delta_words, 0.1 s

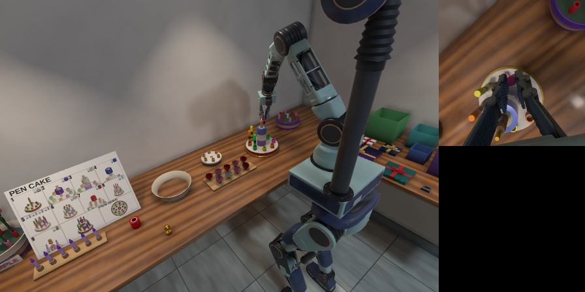R 216 589 1234, -4 95 31, 99 -1 15, 15. Base. Camera 773, -6 53 85, 99 11 0

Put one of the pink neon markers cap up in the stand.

R left 25 down 12 near 2 ccw 2 close 9 B500500500
